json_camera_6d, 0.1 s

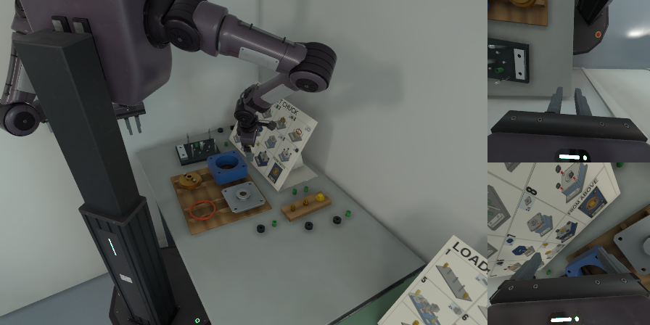R 37 -65 1229, 15 52 84, -20 85 -49, 110. L -434 -127 1272, 2 79 61, -91 26 -31, 23. Base. Camera 1590, -2 -79 -61
{"right": {"position": [0.037, -0.065, 1.229], "rotation": [0.969, 0.092, -0.231, -0.197, 0.851, -0.487], "gripper": 0.110}, "left": {"position": [-0.434, -0.127, 1.272], "rotation": [0.405, 0.551, -0.730, -0.914, 0.263, -0.308], "gripper": 0.023}, "base": [0.000, 0.000, 0.000]}

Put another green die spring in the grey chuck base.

{"right": {"position": [0.068, -0.018, 1.178], "rotation": [0.977, 0.041, -0.207, -0.158, 0.790, -0.592], "gripper": 0.110}, "left": {"position": [-0.434, -0.128, 1.272], "rotation": [0.405, 0.550, -0.730, -0.914, 0.264, -0.308], "gripper": 0.023}, "base": [0.000, 0.000, 0.000]}
